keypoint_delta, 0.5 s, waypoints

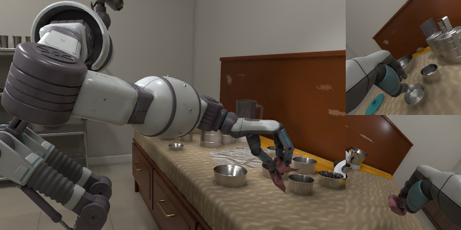R 301 256 792, 49 86 -11, 84 -51 -19, 0, tips 19 39 152, 29 57 153, 6 58 153. L -52 325 1815, 36 88 30, -68 47 -56, 14, tips 21 -41 153, 30 -75 155, 6 -75 155. Base. Camera 1012, 0 16 99, 100 -1 0

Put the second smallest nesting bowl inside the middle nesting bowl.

R500500500500500500500500500t506525491i499485493m501493496 L498591510483508485491510492t500501500i500500500m500500500 B500500500
